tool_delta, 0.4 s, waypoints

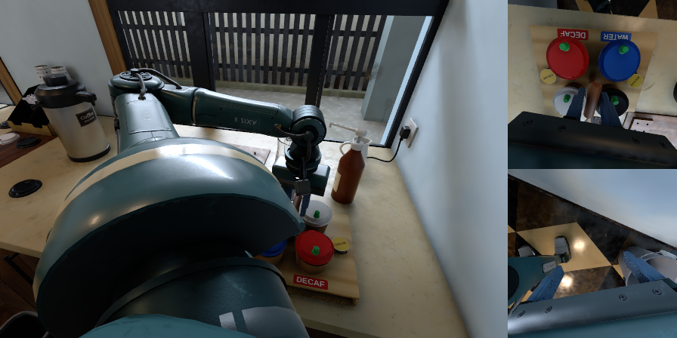R 181 930 -404, 1 100 -1, 36 -1 -93, 110. L 96 403 393, 0 100 0, -93 0 38, 27. Base. Head 70 36. Camera 1418, 0 59 80, 100 0 0

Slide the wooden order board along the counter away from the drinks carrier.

R500500500 L500500493500500500504 B500500500
